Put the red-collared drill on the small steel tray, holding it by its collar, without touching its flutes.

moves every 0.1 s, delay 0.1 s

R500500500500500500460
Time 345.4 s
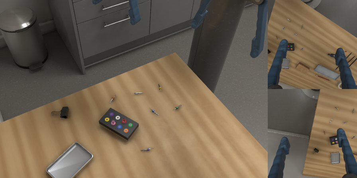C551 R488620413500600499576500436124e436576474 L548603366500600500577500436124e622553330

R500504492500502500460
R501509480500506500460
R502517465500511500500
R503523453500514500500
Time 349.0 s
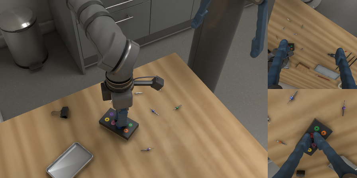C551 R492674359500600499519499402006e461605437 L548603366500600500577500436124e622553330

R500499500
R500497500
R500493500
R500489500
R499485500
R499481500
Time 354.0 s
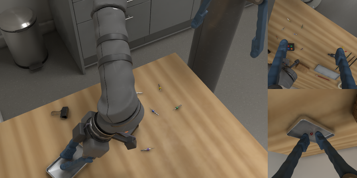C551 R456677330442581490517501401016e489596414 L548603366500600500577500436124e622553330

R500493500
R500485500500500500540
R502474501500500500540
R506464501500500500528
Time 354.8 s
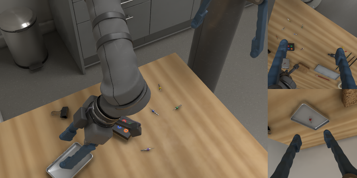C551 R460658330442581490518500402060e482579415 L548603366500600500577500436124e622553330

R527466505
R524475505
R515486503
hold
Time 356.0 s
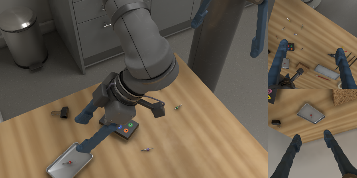C551 R470646332442581490517500401060e483571415 L548603366500600500577500436124e622553330

hold
hold
hold
hold
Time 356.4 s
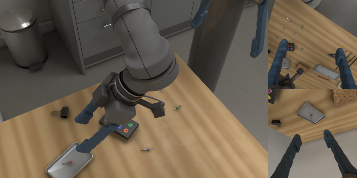C551 R470646332442581490517500401060e483571415 L548603366500600500577500436124e622553330

done
